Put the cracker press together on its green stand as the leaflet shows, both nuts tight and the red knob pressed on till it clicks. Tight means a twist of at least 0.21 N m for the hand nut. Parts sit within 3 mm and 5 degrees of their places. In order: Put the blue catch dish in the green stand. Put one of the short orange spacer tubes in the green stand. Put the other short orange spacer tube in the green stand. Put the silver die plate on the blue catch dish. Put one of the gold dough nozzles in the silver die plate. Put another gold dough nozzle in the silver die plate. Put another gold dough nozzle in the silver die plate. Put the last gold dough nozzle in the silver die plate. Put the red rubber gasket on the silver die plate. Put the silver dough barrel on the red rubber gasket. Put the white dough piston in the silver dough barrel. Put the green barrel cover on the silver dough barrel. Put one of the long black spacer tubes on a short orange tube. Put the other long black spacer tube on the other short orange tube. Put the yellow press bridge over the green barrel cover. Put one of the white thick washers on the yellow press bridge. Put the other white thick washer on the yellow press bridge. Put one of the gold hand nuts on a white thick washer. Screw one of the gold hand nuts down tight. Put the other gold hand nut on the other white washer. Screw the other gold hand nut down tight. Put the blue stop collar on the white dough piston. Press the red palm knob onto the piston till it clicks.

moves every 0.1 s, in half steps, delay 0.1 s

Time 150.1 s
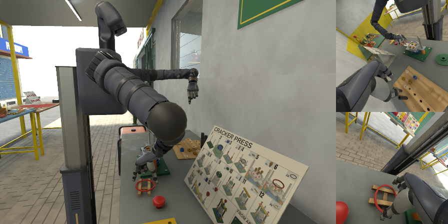C510 R475602423500600500402500518062t515494625i516596627m506545563r490543556l478542551e500520352 L535531546500600500514500599016t515475624i515431625m506456574r490460566l479461559e466486584

Ri500506498m500499508r500498507l501497504
Rt500497499i500505498m500500506r500500504l501498505
Rm500500504r500500503l500500503
Ri500506498m500500503r500500502l500500503
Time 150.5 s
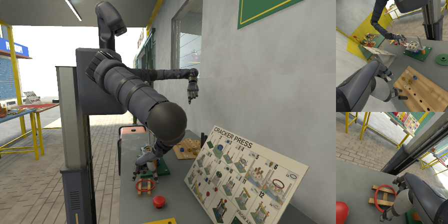C510 R475602423500600500402500518065t515491624i516598626m506543571r490541562l479539556e500520352 L535531546500600500514500599016t515475624i515431625m506456574r490460566l479461559e466486584

Rr500500502
Rl501499502
Rr500499501
Rr500499501
Rr500499501
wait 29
R498494500
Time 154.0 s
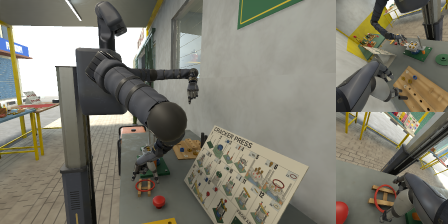C510 R475602423500600500402500518067t515490623i516600625m506543574r490540566l479539559e500520352 L535531546500600500514500599016t515475624i515431625m506456574r490460566l479461559e466486584

R498482500
R500474500
R500472500
R500478502
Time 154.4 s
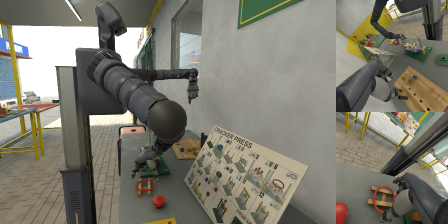C510 R475599423500600500402500518068t515490623i516601625m506543574r490540566l479539559e500519351 L535531546500600500514500599016t515475624i515431625m506456574r490460566l479461559e466486584

R500490500
hold
hold
hold
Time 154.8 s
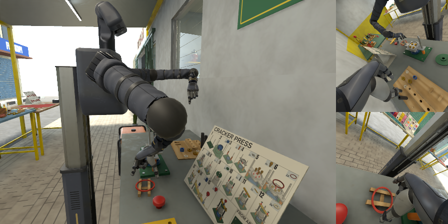C510 R475596423500600501402500518068t515490623i516601625m506543574r490540566l479539559e500518350 L535531546500600500514500599016t515475624i515431625m506456574r490460566l479461559e466486584

hold
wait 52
R502504500
R504512498
R504522498e505504507
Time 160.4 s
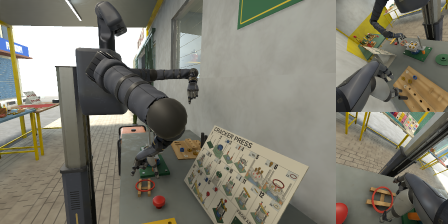C510 R475597423500600500402500518068t515490623i515602625m506543574r490540566l479539559e500518350 L535531546500600500514500599016t515475624i515431625m506456574r490460566l479461559e466486584

R502526498
R502516498
R500506500
hold
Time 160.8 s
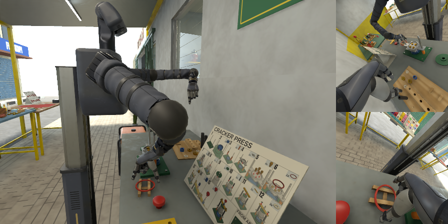C510 R476601423500600500402500518068t515490623i515602625m506543574r490540566l479539559e501519351 L535531546500600500514500599016t515475624i515431625m506456574r490460566l479461559e466486584

hold
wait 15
R500512500
R500524498
R500528498
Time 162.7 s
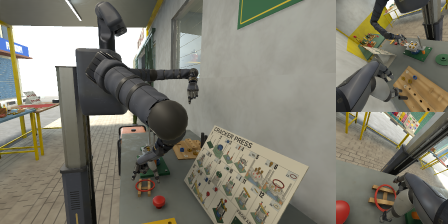C510 R476601423500600501402500518068t515490623i515602625m506543574r490540566l479539559e501520352 L535531546500600500514500599016t515475624i515431625m506456574r490460566l479461559e466486584

R500526500
R500516500
hold
hold
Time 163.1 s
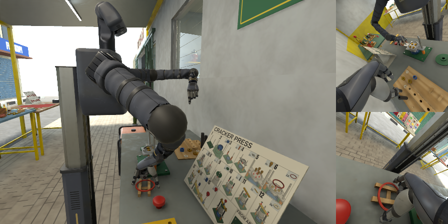C510 R476607423500600500402500518068t515490623i515602625m506543574r490540566l479539559e500522353 L535531546500600500514500599016t515475624i515431625m506456574r490460566l479461559e466486584

Rt500508501i500496500
Rt500509501i500495500
Rt500508501
Rt500506500
Rt500504501i500504499
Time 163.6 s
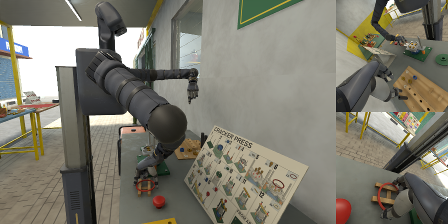C510 R476607423500600500402500518057t515497624i516595627m506543574r490540566l479539559e500522353 L535531546500600500514500599016t515475624i515431625m506456574r490460566l479461559e466486584

Rt500508501i500499500m500500498r500500498l500501499
Rt500509502i500496501m500500497r500500497l500500497
Rt500507501i500495501m500500497l501500497
Rm500500497r500500497l501500497
